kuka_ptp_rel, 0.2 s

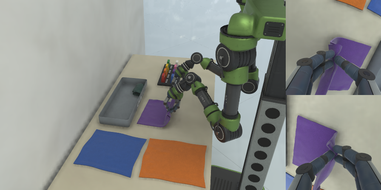R joints 2 -17 132 29 -70 147, 435 -165 136, 19 12 -97, -82 -53 -22, 0, tips 0 -6 147, 12 8 147, -12 8 148. L joints -45 -11 123 -46 -85 -123, 405 51 121, 21 7 -97, 92 34 22, 0, tips 0 11 146, 12 -6 148, -12 -6 147. Torso joints 658. Base. Camera 5 1274 1080, 36 -75 -55, -91 -40 -4

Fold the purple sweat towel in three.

R: PTP_REL {A1 0.14, A2 -0.80, A3 -0.30, A4 0.21, A5 0.70, A6 -0.61}
L: PTP_REL {A1 -0.41, A2 -0.45, A3 -0.47, A4 -0.06, A5 0.21, A6 0.83}
